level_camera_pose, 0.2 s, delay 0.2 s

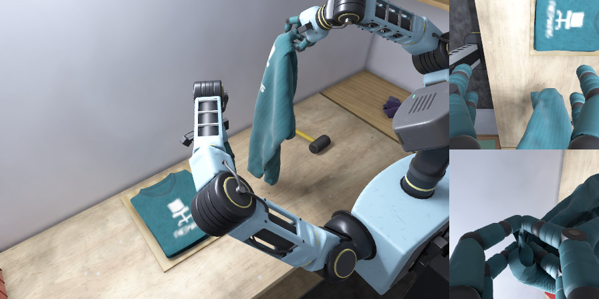R 172 464 908, -43 65 63, 36 76 -53, 0, tips 19 -7 128, 19 3 127, -19 8 129, -19 -10 130. L -61 698 665, 0 100 -1, -55 1 83, 112, tips 19 66 131, 19 -66 131, -19 -66 131, -19 66 131. Base. Camera 2049, -3 71 71, 100 5 0
R543616477457565563536576447000t500500500i500500500m500500500r500500500 L485674416500600499445501583112t500500500i500500500m500500500r500500500 B500500500

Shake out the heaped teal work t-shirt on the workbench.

R543615477457565563536576447000t500517491i500476483m500471480r500531479
